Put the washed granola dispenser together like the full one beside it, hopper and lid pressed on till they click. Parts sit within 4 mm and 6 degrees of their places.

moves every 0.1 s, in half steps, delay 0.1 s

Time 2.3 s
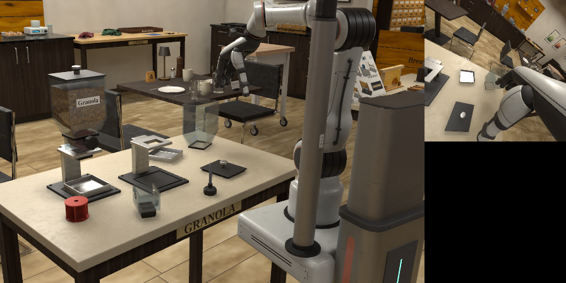C518 R517585666500600500445500584136t521485675i530648677m506649678r482650673l460647646e582523546

hold
Ri499500500m500498500
Ri497500500m500473498r500485502l500497502
Ri494500500m501437479r501441491l502469509
Ri493500499m502423446r502417458l509424494
Rm503446439r503431425l510414454
Rm502478458r502469435l506447436
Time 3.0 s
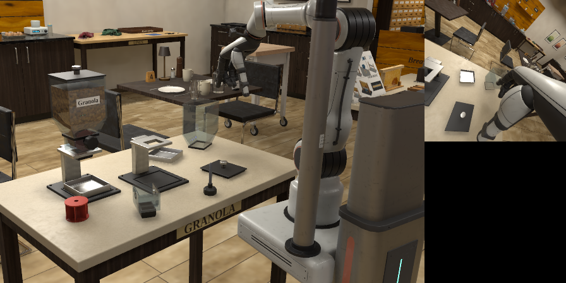C518 R517585666500600500445500584103t521484675i523645677m507572639r484572646l466587649e582523546

Rm501496484l501487452
R500500500m500499491r501500492l499502479
Ri500501500m500500493r501500497l501501492
R494508503500504503500t500506501i500497500
R484520506500510506500t500510501l501500498
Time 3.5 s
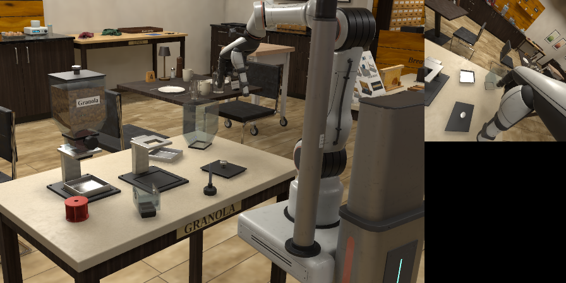C518 R516585666500600500445500584097t521484675i522643678m509562606r486557595l469555586e582523547

R468540516500518508500t500508501i500496500
R454558524500526511500t500507501i500494501l500500499
R442572526499530514500t500518502i500481502m500500496r500501497l501501497
R438576527499534517500t499500500i499500500m500500501r500501500l501500500
R438578527499534517500t500495499m500500501
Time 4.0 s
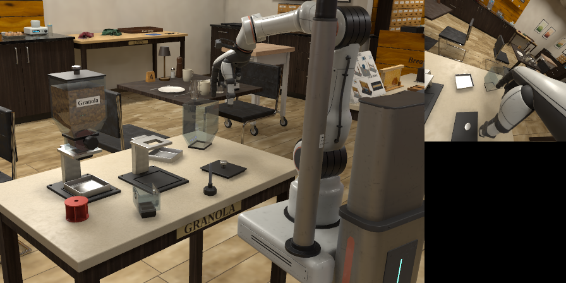C518 R506597670491600500462497592076t522499678i522632679m509562604r486557593l470555584e580523553

R440574526499532517500
R442570523501532516500i500503499
R444568525501532516500
R445568523501530516500
R445568523501530516500
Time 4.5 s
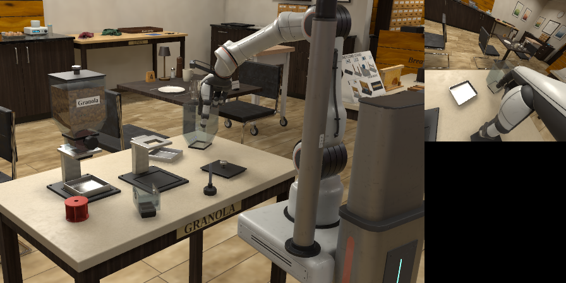C518 R487619679476597503495496600084t521495677i521638678m509562605r486557594l470555585e568523569

R444568525501532516500
R442570526501534516500
R441572525501532516500
R442570523501532516500
R451558521501528513500
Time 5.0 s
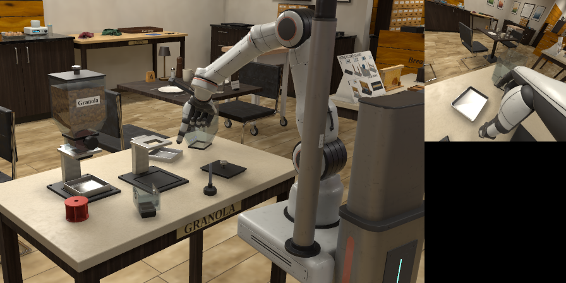C518 R471638686465593511524498597084t521495677i521638678m509562605r486557594l470555585e551529584

R465542516501520510500
R481522509501512507500
R496508504
hold
R501498499
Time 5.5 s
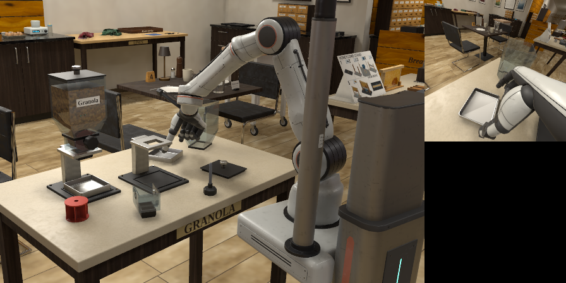C518 R464646689461591516537500593084t521495677i521638678m509562605r486557594l470555585e545532588

hold
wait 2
R504496499
hold
R504496499
hold
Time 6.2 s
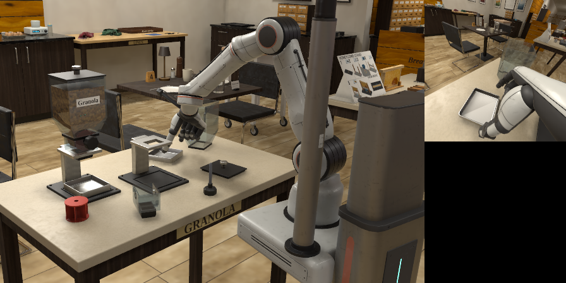C518 R464646689461591516537500593084t521495677i521638678m509562605r486557594l470555585e545532588

hold
R499512499
R496526498
R496536498500502500500
R497534500
R499530501
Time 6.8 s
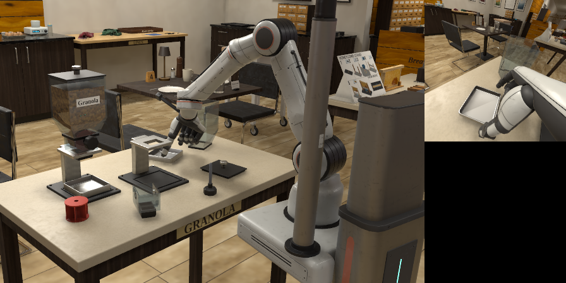C518 R463652689461591516537500593084t521495677i521638678m509562605r486557594l470555585e541535591

R500528500
hold
R501504499
hold
Rt500503500i500497500
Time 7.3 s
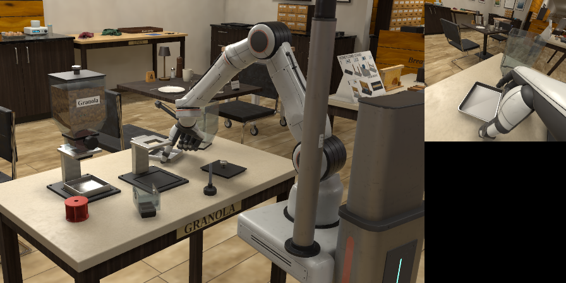C518 R462657689461591516538500593084t521495677i521638678m509562605r486557594l470555585e540536592

Rt500505500i500494500
Rt500505500
Rt500505500i500495500
Rt499505500i500495500
Rt499505500i500499500
Rt500506501i500493501l500500499
Rt501521501i501479501m500500496r499500497l500501497
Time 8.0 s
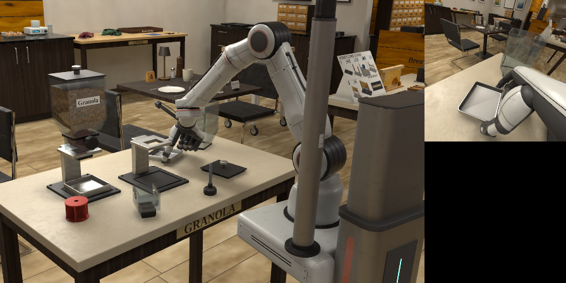C518 R462657689461591516538500593073t521502677i521631678m509562605r486557594l470555585e540536593

Rt502534499i502463499r499500496l501500496
Rt502540497i503460497m500500495r500500496l501501496
Rm500500495r500500496l501501496
Rr500500496l501501496
Ri503460497m500500496r500501496
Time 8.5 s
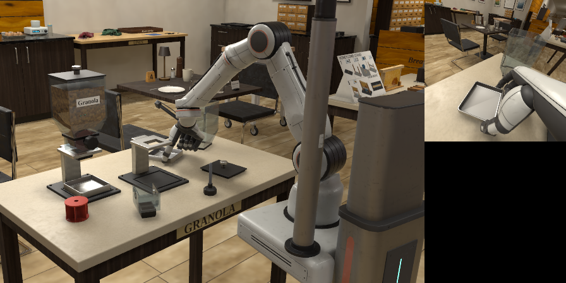C518 R462657689461591516538500593070t521504677i521629678m509562599r486557589l470557580e540536592

Rm501500496r500501496l500501497
hold
Rm500500496r500501496l500501497
Rm500500496l500501497
hold
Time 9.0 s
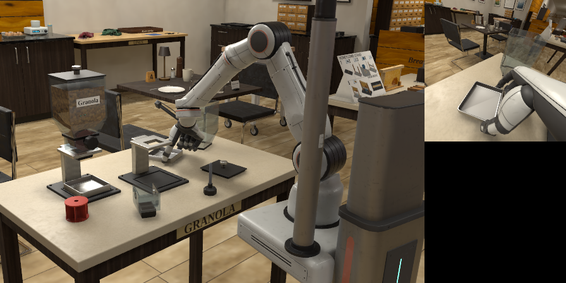C518 R462657689461591516538500593070t522504677i522628678m509562593r486558583l470558575e540536593

Rt502539497m500502498r499502498l500501498
hold
hold
R501478499
R501458499
R501448499
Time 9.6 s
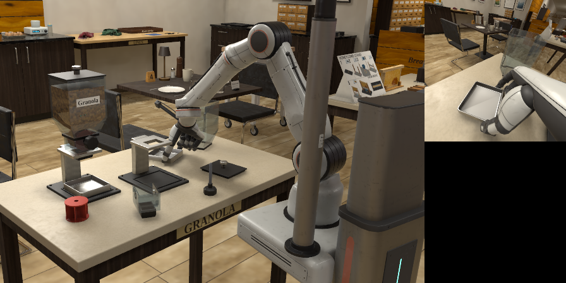C518 R462655689461591516538500593071t522504677i522628678m509564589r486560580l469559572e540536592

R503454500
R503472500
R501488501
hold
hold
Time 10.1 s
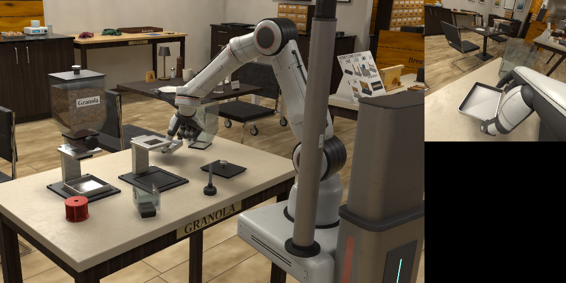C518 R462647689461591516538500593071t522504677i522628678m509564589r486560580l469559572e543533589

R506490480504502496500
R510484461507504493500
R521472440509510489500
R537466428508518485500
R557462420503524486500
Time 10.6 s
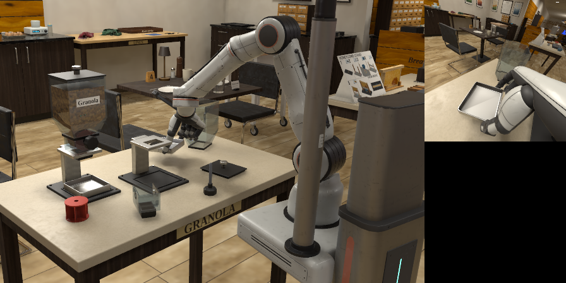C518 R465644682466592521541494591071t522504677i522628678m509564589r486560580l469559572e545531584

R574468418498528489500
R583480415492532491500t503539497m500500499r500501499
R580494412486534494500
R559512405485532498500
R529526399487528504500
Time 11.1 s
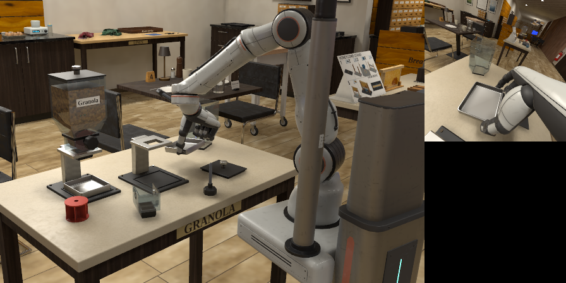C518 R484638660481595526563492577071t522504677i522628678m509564589r486561579l469559572e555525572

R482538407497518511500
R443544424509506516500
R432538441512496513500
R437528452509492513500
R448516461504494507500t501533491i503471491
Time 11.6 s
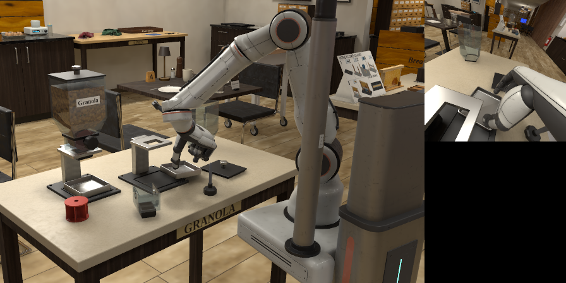C518 R475647637474591532572497569018t524539675i524592676m509564589r486561579l469559572e547527568

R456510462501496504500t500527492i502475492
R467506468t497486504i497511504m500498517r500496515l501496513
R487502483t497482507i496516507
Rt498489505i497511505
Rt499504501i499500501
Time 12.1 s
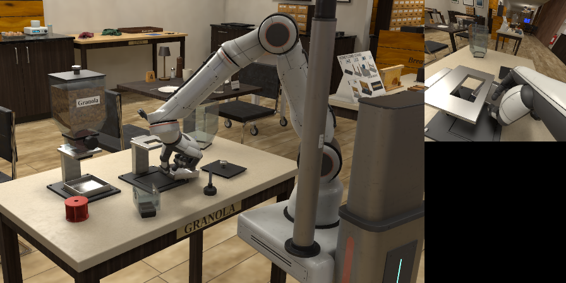C518 R466650630471590533571498570011t522543676i523589677m509561602r486557591l470555582e542529567

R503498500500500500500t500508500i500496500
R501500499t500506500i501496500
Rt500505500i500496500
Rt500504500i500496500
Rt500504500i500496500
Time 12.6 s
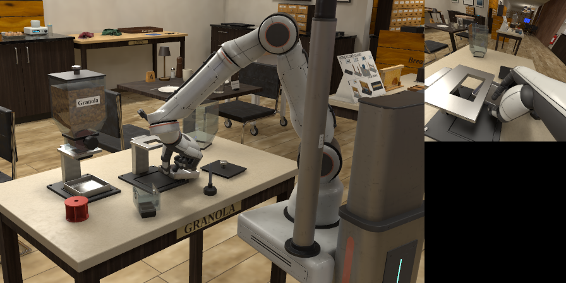C518 R466650629470590533571498570003t521550676i522585678m509562605r486557594l470555585e542529567

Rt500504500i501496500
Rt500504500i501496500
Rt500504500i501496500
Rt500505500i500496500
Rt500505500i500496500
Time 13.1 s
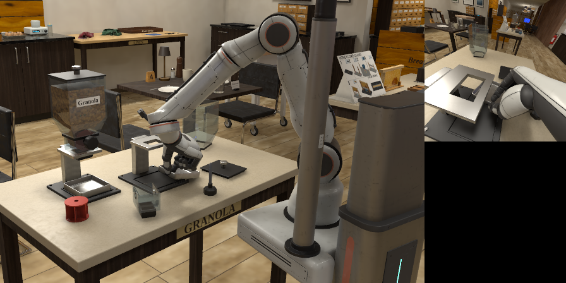C518 R466650629470590533571498570000t522556677i523579678m509562605r486557594l470555585e543529567

Rt499500500i500495500
R501496501t500492499i499506499
R501494501t500484499i499513499
R503492500t500480499i498521498
R503492500t500482500i499519500
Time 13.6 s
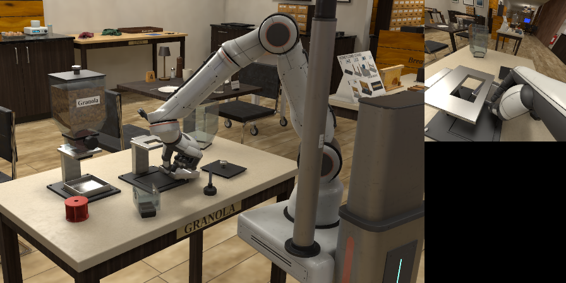C518 R466649630470590533571498570006t521546676i522586678m509562606r486557594l470555585e543528567

R503490500t500484500i499516500
R503488500t500485501i500515501
R506486500t500484500i500516500
R507486502500502503500t500483500i500517500
R511486503498504504500t500483500i500517500
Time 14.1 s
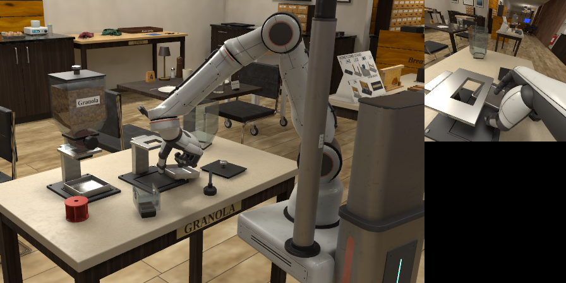C518 R466647630470590533571498570043t521522677i521611678m509562606r486557594l470555585e545528566

R515488502498504504500t500482500i500517500
R520488504496504504500t500483500i500516500
R523488504496506504500
R524490505497506506500
R522490507497506506500
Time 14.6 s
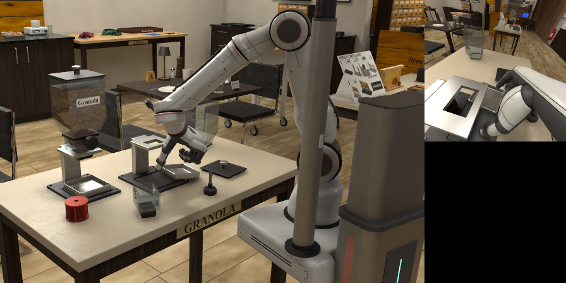C518 R471643631468589532574503567084t521495677i521638678m509562606r486557594l470555585e552526566

R525492507497506506500
R524494508497504506500
R524496508497504506500
R522496509496506504500
R519496509496504504500
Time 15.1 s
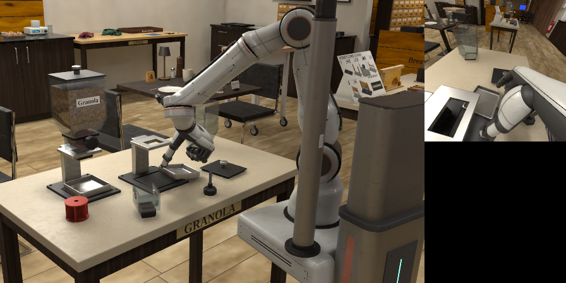C518 R476642632464588530577509563085t521494677i521638678m509562606r486557594l470555585e558524566

R518498508497504506500
R517500506497504506500
R514502506498502504500
R510500507498502504500
R508500506498502504500
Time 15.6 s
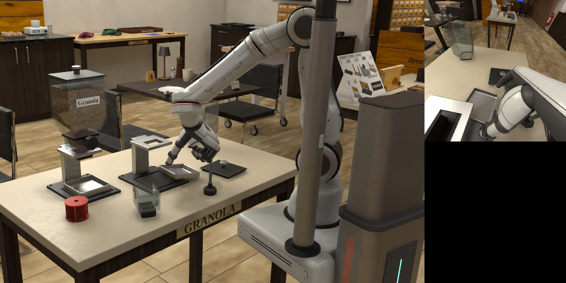C518 R480642634461588529578514561085t521494677i521638678m509562606r486557594l470555585e562523565

R507500505
R506500503499500501500
R506500503497500503500
hold
hold
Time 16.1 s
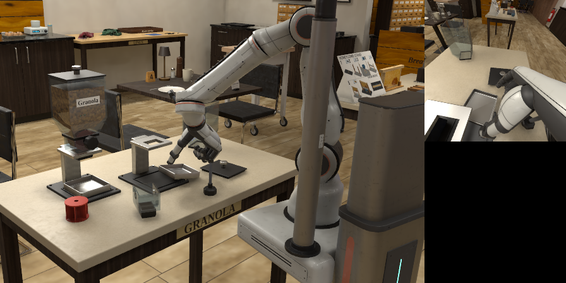C518 R481642635459587528578518560085t521494677i521638678m509562606r486557594l470555585e563523565

R501498501
hold
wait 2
R497514503503500503500
R491528505504500504500
R488532508504500504500
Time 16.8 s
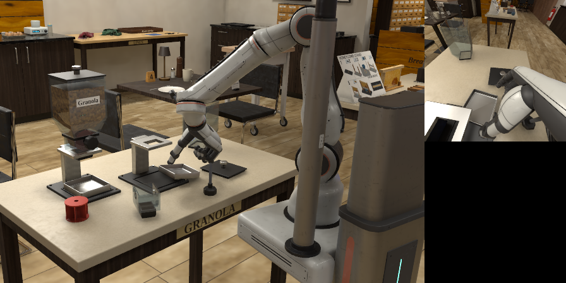C518 R480644636458586529578518560085t521494677i521638678m509562606r486557594l470555585e560524566

R487528509
R488528508
R488528508
R490526510
R491522508
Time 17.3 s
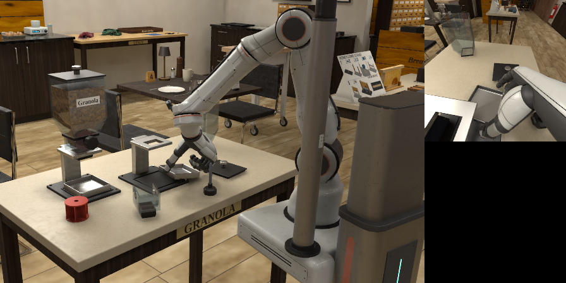C518 R477652638457585530578518560085t521494677i521638678m509562606r486557594l470555585e553525569

R496512504
hold
Rt500505500i500494500
R501502501
Rt500504500i500493500
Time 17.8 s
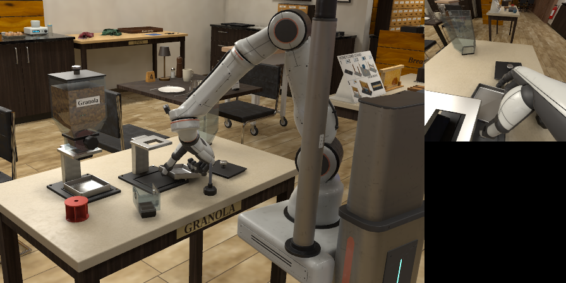C518 R475655639458585530578517560081t521497677i522637678m509562606r486557594l470555585e550526570

Rt500504500i499492501
Rt500504500i499492501
Rt500504500i499492501
Rt500498500
Rt500512501i500486501m500500498r500500498l500500498
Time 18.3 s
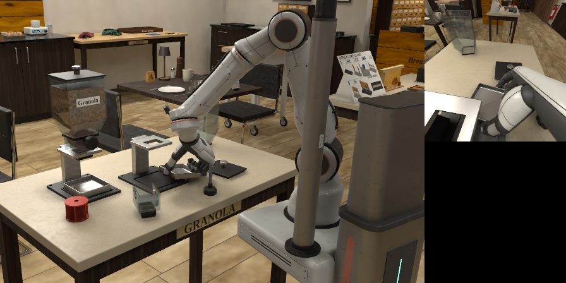C518 R475655640458585530578517561073t521502677i522631678m509562606r486557594l470555585e550526570

Rt501528500i501472500m500499495r500500496l501500496
Rt502542498i502461498r500500496l501501496
Rm500500495r500500496l501501496
Rt502540497i502460497m500500495r500500496l501501496
Rt502539497r500500496
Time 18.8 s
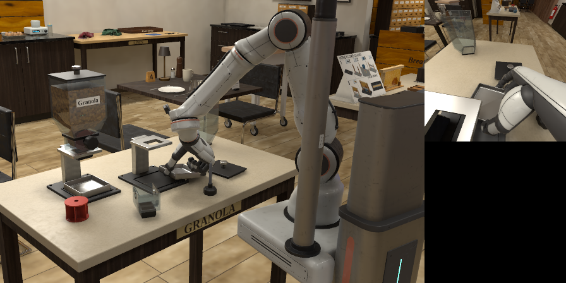C518 R475655640458585530578517561069t521505677i522629678m509562599r486557589l470556580e550526570

Rm500500496r500501496l500501497
Rm500500496r500501496l500501497
hold
Rm500500496r500501496l500501497
hold
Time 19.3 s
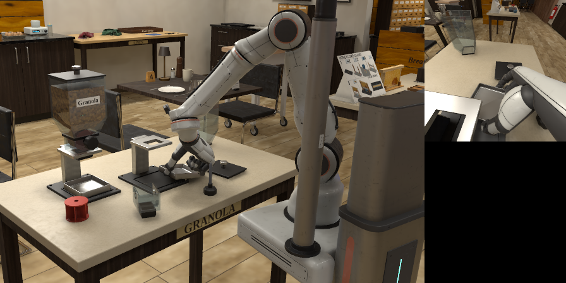C518 R475655640458585530578517561069t521505677i521629678m509562593r486558583l470558575e550526570

Rm500501497r499502498l500501498
hold
Rm500502499r499502499l500501499
R501490499
R501472499
R501454499
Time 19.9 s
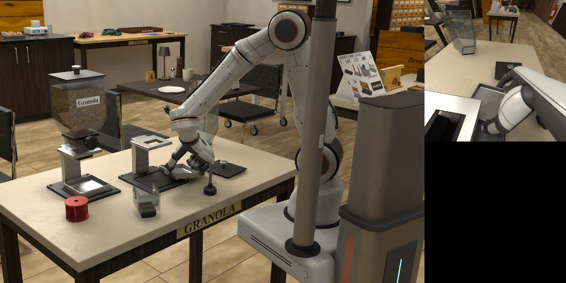C518 R475654639457585530578517561070t521505677i521629678m509564589r486560580l469560572e552526569

R503448500
R501462501
R501484501
hold
hold
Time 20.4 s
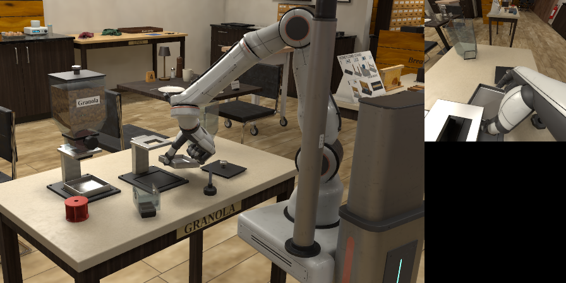C518 R475645640457585530578518560070t521505677i521629678m509564589r486560580l469560572e556524568

hold
R496500498504496496500
R489504497509492492500
R479512492512488486500
R471516486513486485500
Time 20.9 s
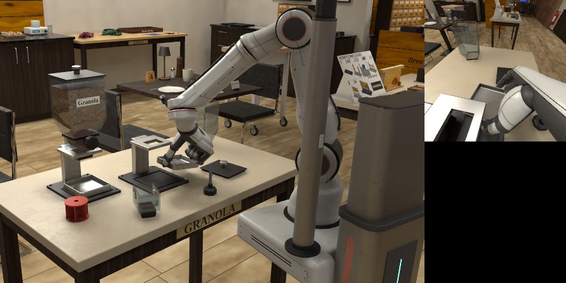C518 R473646639460586531576512564070t521505677i521629678m509564589r486560580l469560572e554525568

R461514476513486488500t501539497i504460497r500501499
R459512467509490492500
R458508460504496496500
R460506460501498499500
R467504465
